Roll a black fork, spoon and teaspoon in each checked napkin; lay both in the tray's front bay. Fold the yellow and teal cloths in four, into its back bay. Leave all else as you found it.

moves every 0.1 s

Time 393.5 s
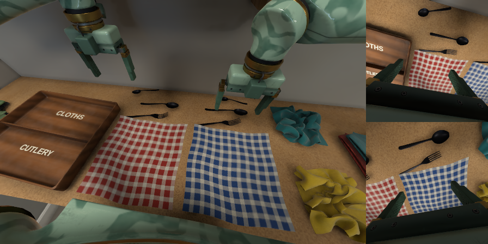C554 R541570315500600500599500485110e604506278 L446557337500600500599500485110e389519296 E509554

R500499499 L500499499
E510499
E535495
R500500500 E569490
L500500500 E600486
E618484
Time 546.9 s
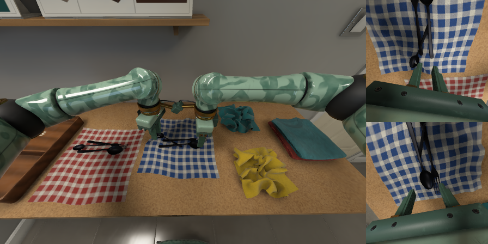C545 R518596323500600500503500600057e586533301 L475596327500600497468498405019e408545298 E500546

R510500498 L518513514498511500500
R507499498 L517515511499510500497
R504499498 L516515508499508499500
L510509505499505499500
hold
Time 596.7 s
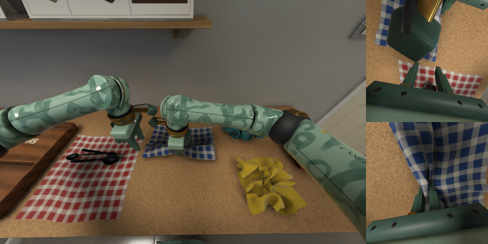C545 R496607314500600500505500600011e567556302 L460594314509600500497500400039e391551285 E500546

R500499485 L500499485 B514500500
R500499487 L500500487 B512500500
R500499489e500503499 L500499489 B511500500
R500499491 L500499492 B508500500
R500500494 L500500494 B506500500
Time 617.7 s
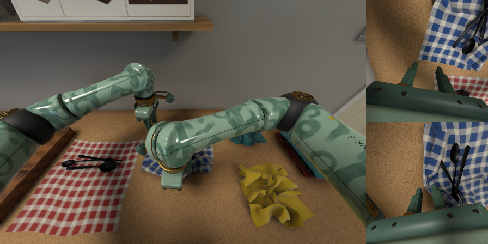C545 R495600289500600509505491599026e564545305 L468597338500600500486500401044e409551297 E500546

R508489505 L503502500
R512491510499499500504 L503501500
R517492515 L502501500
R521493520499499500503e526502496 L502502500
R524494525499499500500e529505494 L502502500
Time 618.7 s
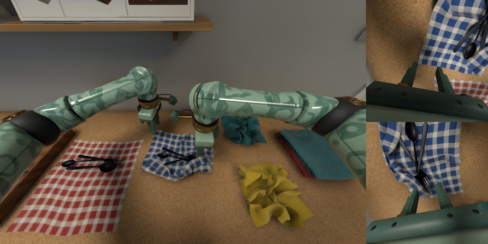C545 R516594313499600504502496600040e587545301 L471599338500600500486500401044e411553298 E500546

R516501527 L503503499
R514504525499500500500 L503504500
R513507524499500500500e504512497 L503504500
R512509524499499500503 L504503500
R510511523 L504503499
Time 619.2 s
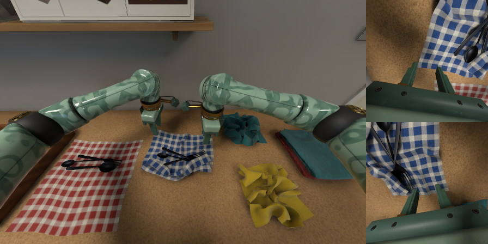C545 R522597325500600501501499600040e590550299 L472601338500600500486500401044e413554298 E500546

R508512521500500500504 L504504499
R507512519500500500500 L504504499
R506511518 L503503500
R504506511 L502502500
R501502504 Le501505499
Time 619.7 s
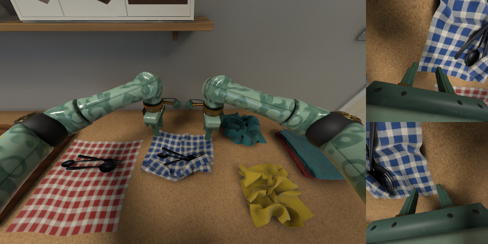C545 R526603334500600500500500600044e589554299 L474603338500600500486500401044e414555298 E500546

R500499500500500500500
hold
hold
R500500499
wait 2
R501503498500499500500 L500503498501501500500
R501507496500498500500 L501506497
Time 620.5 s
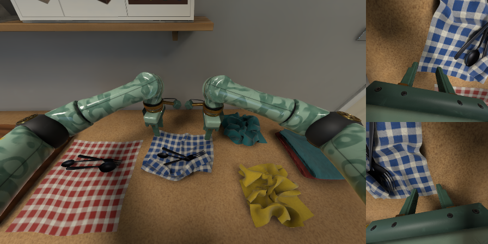C545 R526603334500600500499500600044e589554299 L474603338500600500486500401044e414557298 E500546

R501509495500497500500 L501508496500502500500
R502508495 L501509496500502500500
R502508495500498499500 L500509496500502500500
R502508495500497499500 L500507497500502500500
R501505497 L500504498500502500500
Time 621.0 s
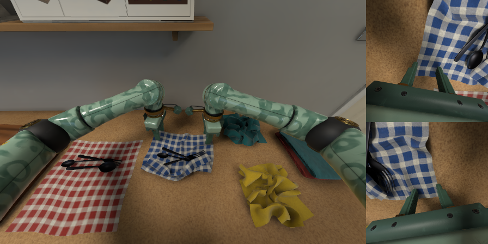C545 R527608332500600500495500600044e590557297 L474608336500600500482500402044e414560297 E500546

hold
hold
hold
R500501500 L500501500
R500502500 L500502500
R500503499 L500503499
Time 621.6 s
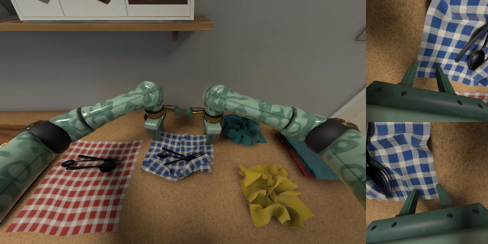C545 R527609332500600500494500600044e590558297 L474609336500600500481500402044e414561296 E500546

R500503499 L500502499
R500503499500500500495 L500503499500500500495
R500504499
L500503499
R500503500
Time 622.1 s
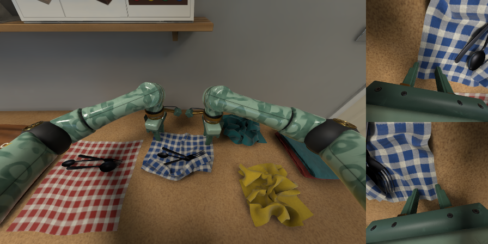C545 R527609332500600500494500600039e590558297 L474610336500600500481500402039e414561297 E500546

R500503500500500500495 L500503500500500500495
hold
R500503501501500501497
hold
R500503500500500500496 L500503500500500500495
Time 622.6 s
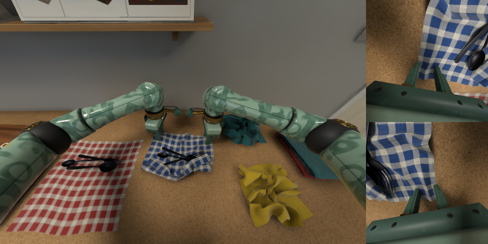C545 R527609332500600500494500600032e591559297 L474609336500600500481500402034e414561297 E500546

hold
L500503500500500500497
hold
R500503501501500500495 L500503500500500500495
hold
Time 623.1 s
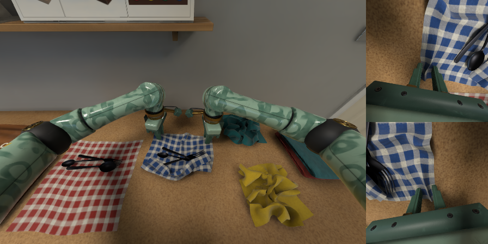C545 R527609332500600500494500600024e590558297 L474609336500600500481500402023e414561297 E500546

hold
hold
R500503500500500500495 L500503500500500500495
hold
hold
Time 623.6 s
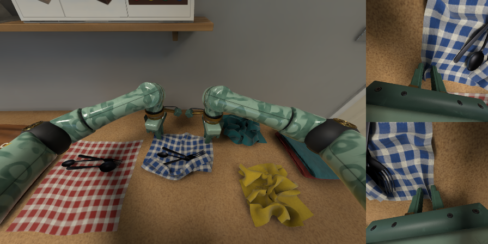C545 R527609331501600500494500600020e590558297 L474609336500600500481500402019e414561297 E500546

hold
R500503501500500501495 L500503500500500500495
hold
R500503500500500500497
hold
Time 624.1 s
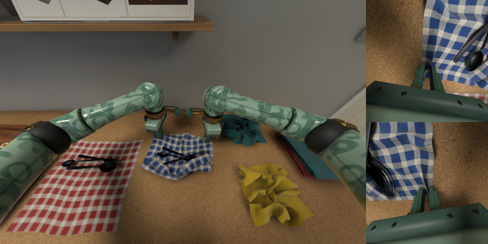C545 R527609331500600500494500600013e590558297 L474609336500600500481500402014e414561297 E500546

R500503500501500500497 L499503500500500500496
hold
L500503500500500500497
hold
R501504501500500500497 L500503500500500500497
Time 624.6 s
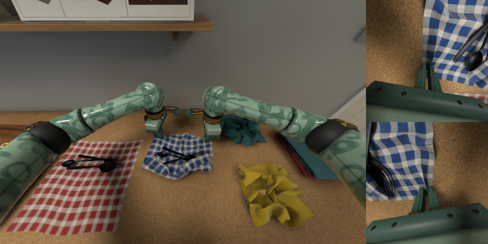C545 R527609331500600500494500600005e591558297 L474609336500600501481501402002e414561297 E500546

hold
R500503500 L499503500500500500505
hold
R500503500500500500497 L499503500500500500497
hold
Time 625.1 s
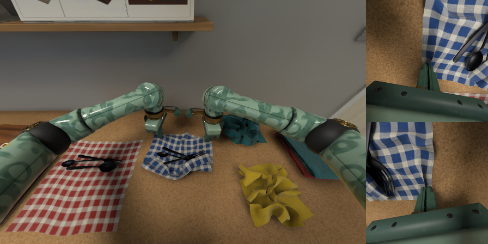C545 R527609331500600500494500600002e590558297 L474609336500600501481501402002e414561296 E500546

L500504499
L500503499
hold
R501504499500500500505 L500503500499500500505
hold
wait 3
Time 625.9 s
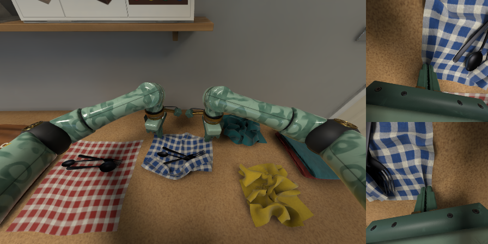C545 R527609331500600501494499600002e591558297 L474609336500600500481500402002e414561297 E500546

R501499499499501500500 L498498499500499500500
R502494499 L497493498500497500500
R502489499500501500500 L497488498500497500500
R502485498500501500500 L497486497500497500500
R502485498500501500500 L497486496500497501500
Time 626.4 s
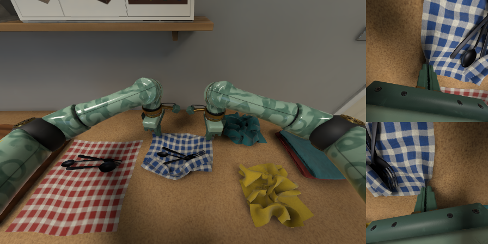C545 R528605331500600500496500600002e592555297 L473605335500600501486501401002e412558297 E500546

R502486499500502500500 L497486496499497501500
R501486498 L497486496499497500500
R501486497499501500500 L497486495500497500500
R501486496499501500500 L496486493500497500500
R501486495500502500500 L496486492500497500500
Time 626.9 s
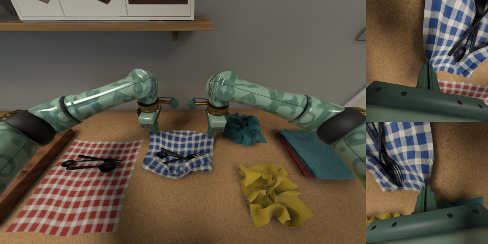C545 R528598330500600499498501600002e593550298 L471598333500600500490500400002e410552297 E500546

R500486492 L497486490
R500486489500501500500 L497486488500498500500
R501487488 L497487486499497500500
R500487487499501500500 L497488485499497500500
R500488487 L498488485500498500500
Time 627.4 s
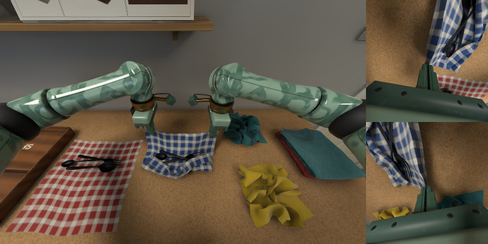C545 R528591324500600499501501600002e595544298 L470591326500600500495500400002e405546296 E500546

R500488486500501500500 L498488486500498500500
R500489487501501500500 L498489486500498500500
R500490487 L498490486501499500500
R500490488501500500500 L498490486
R499491488501500500500 L498491486501499500500
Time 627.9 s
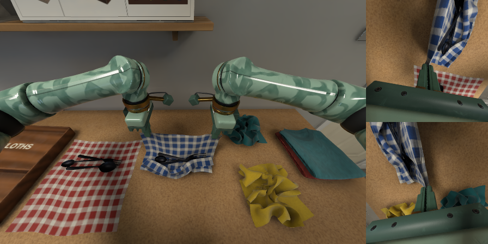C545 R528586318500600501502499600002e598539297 L469586320500600501497501400002e402541294 E500546

R499491488501500500500 L499492487501499500500
R499492488501500500500 L499492487501500500500e496496498
R499493488502500500500 L499492487501500500500e497497498
R499494488 L499494487502499500500
R499494489501500500500 L500494488
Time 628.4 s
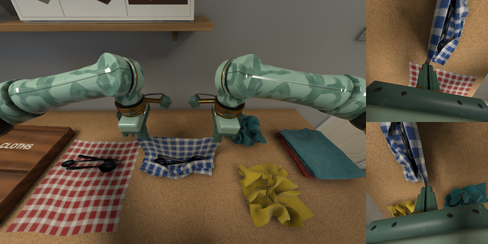C545 R528582312500600504502496600002e599536296 L468582312500600505499505400002e399539293 E500546

R500495490 L500495490
R500496494 L500497494
L499499497
hold
hold
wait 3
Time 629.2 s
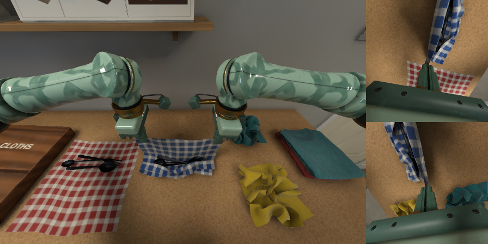C545 R528581310500600504502496600002e599534296 L468581310500600504499504400002e398537293 E500546

R500497498501500500500 L500497499501500500500
R500494497 L500494497
R499492497e500496500 L500491496
R499492497e500496500 L500491497
R500491497e499495500 L500491497
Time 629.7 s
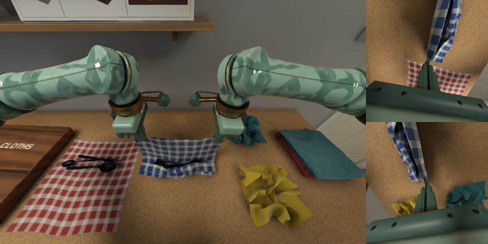C545 R528578309500600505502495600002e599533296 L468578309500600505499505400002e398535293 E500546

R500490496 L500491496
R500490495 L499490496
R499490495 L499490496
R499490496 L500490496
R499490496 L500490496
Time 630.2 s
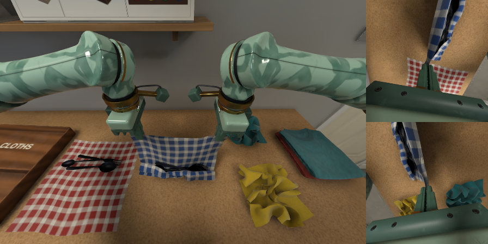C545 R527573307500600505502495600002e599529296 L468573307500600505499505400002e398531292 E500546

R500490496 L500490496
R500490496 L499490496
R500491496 L499491496
R500492496 L500492496
R500492497501500500500 L500492497
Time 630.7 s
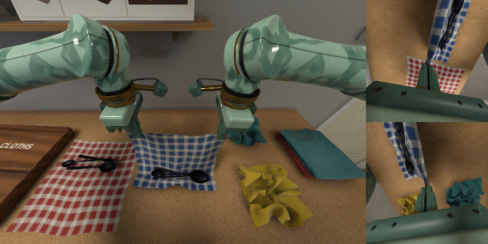C545 R527569305500600505502495600002e599525295 L468568306500600505499505400002e398527291 E500546

R500493497 L500493497
R499495498 L500495498501500501500
hold
L500500500500500500500
hold
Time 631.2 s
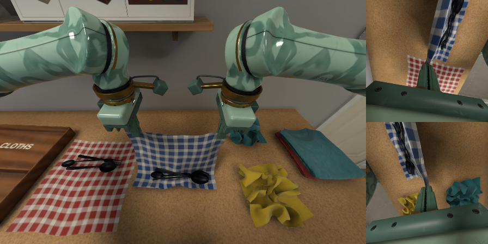C545 R527567305500600506502494600002e598523295 L468567305499600506498506400002e398525291 E500546

hold
hold
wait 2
R498501496 L498501496
R497502493500499500500 L496502493500499500500
R495503491499498500500 L495503491
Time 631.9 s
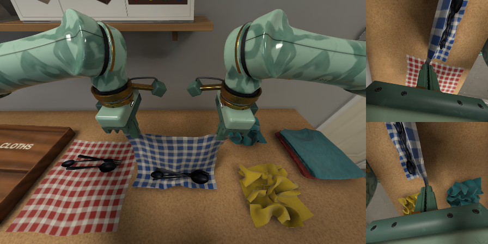C545 R526567303500600506501494600002e598523295 L467567304500600506499506400002e397525291 E500546

R495503492 L496502492
R497502495 L497501495499499500500
L499500498
hold
hold
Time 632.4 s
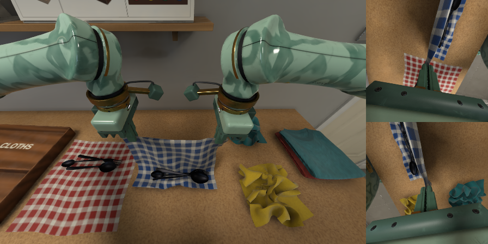C545 R525568301500600505500495600002e597523296 L466568302499600505500505400002e395525290 E500546

hold
R500500500 L500500501 B499500500
R500500502 L500500502 B497500500
R501499504 L501499503 B496501500
R501499505 L501499504 B495501500
R501499507 L501499507 B493501500
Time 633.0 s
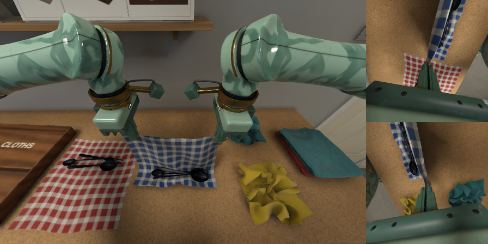C545 R525568303500600505500495600002e597523296 L466568304499600505500505400002e396525290 E500546

R501500508 L501500508 B491501500
R501499508 L501499509501500500500 B490501500
R501499510 L501499510 B489501500
R501499512 L501499511 B488502500
R501500513e498506502 L502499512e504507504 B487502499
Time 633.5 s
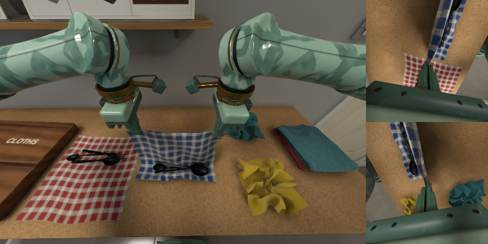C545 R526568308500600505500495600002e597524295 L467568308499600505500505400002e397526290 E500546

R501499513501500499500e498506502 L501499513e504507504 B486502499
R502500514 L502500515 B485502500
R502499515501499500500 L502499515 B484502500
R501499516 L502499515 B484502500
R502499516 L502499516 B484502500
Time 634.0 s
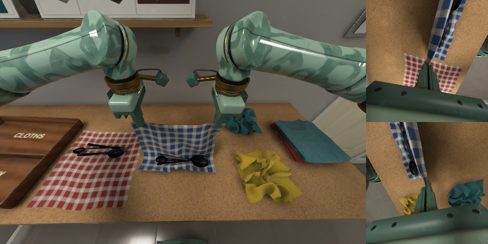C545 R526568316500600505499495600002e596527296 L467568316499600505500505400002e400529292 E500546

R502500517 L502500516 B483502500
R502500517 L502500516 B483502499
R502499516 L502499516 B483502499
R502499516 L502499517 B483502500
R502500516 L502499516 B483502500
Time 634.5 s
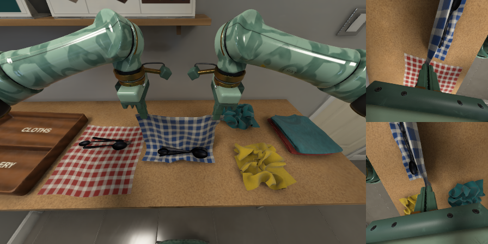C545 R528568325500600505499495600002e594528298 L468568326499600505500505400002e404530295 E500546

R501499516 L502499515 B483502500
R502499516 L502499515 B484502500
R502499515 L501500515 B484502500
R502500514 L501500514 B485502499
R501500513 L501499513 B486502499
